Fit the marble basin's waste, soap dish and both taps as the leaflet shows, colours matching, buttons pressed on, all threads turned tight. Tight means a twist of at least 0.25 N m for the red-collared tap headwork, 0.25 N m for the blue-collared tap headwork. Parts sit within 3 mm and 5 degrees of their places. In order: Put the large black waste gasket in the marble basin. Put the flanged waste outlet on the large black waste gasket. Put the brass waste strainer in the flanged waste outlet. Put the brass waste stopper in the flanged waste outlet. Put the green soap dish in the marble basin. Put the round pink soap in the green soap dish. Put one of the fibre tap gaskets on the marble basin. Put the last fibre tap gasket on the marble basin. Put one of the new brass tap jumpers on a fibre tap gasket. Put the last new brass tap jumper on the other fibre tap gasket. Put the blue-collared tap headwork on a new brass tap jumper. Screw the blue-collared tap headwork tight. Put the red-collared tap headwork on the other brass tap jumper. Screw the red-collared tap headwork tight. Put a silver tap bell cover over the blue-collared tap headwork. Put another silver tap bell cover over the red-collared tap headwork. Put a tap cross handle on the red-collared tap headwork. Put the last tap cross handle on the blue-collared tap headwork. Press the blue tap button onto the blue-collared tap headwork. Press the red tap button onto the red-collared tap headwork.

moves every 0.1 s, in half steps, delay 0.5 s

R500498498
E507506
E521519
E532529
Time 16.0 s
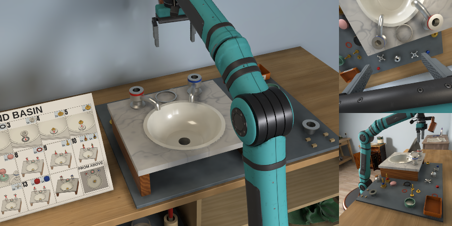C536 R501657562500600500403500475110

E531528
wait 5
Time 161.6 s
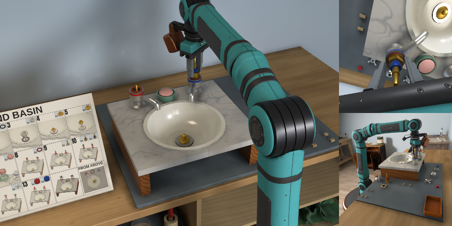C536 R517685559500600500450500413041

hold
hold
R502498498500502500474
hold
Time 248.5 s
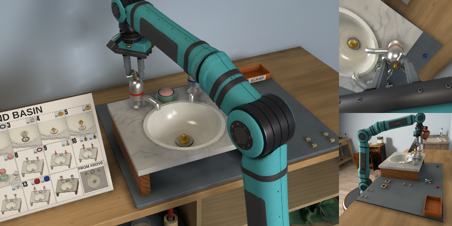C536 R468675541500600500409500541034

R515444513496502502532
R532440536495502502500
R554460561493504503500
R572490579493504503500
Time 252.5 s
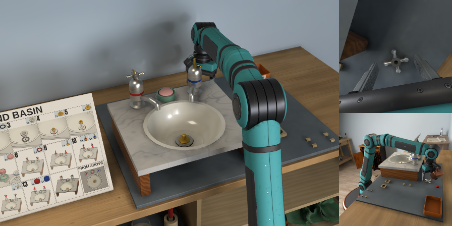C536 R524727594492599486412500548078

hold
R501498497500500500472
hold
hold
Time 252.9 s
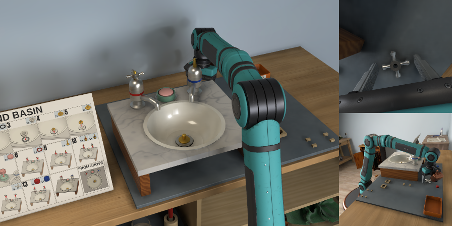C536 R524731594493599486412500548078

hold
hold
hold
R499474498
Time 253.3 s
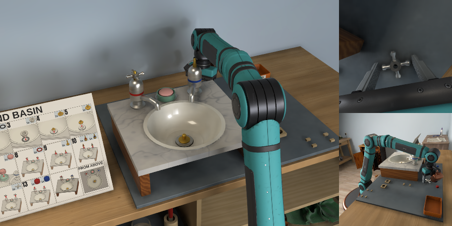C536 R524731594493599486412500548062

R498450496500502500500
R496412493500508500500
R495388487500516500500
R492370482500524500500
R491364473500530500500
R490364466500536500500
R491368457500538500500
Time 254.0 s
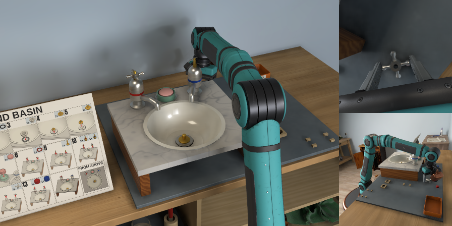C536 R524729594493599486412500548061

R491370451500538500500
R492372443500538500500
R493374439500538500500
R492378434500540500500
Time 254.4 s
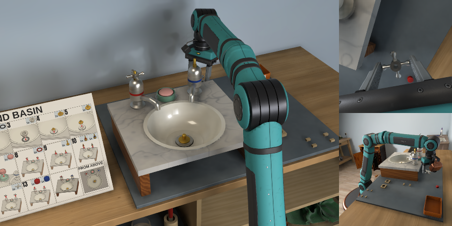C536 R522709591491599487419500558061

R490384429500538500500
R485394419500536500500
R481428411499530502500
R480466410499524502500
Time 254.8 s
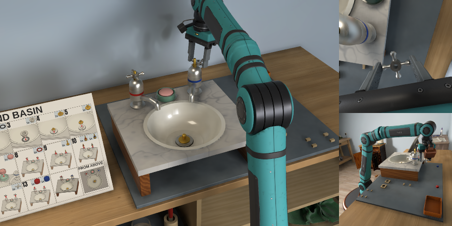C536 R521684582488599490436500577061

R485512430499516502500
R492538459500510500500
R495536485500506500500
R500520496
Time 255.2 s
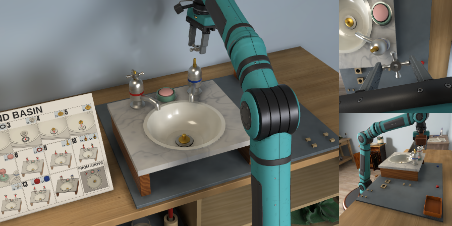C536 R519665570486599493455500589061

hold
hold
hold
hold
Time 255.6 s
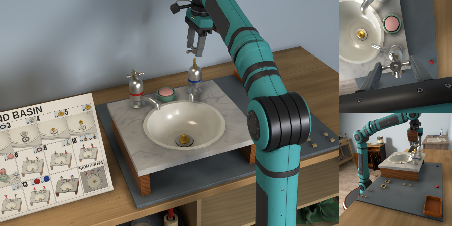C536 R516666559485599494464500593061

R501500498500498500500
hold
R501500496
R501500496
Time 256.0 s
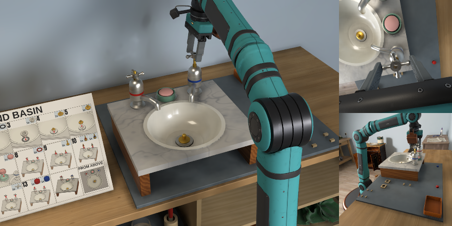C536 R516668559485599495465500594061

R501500496
R501502498
R501502498
R501504498
hold
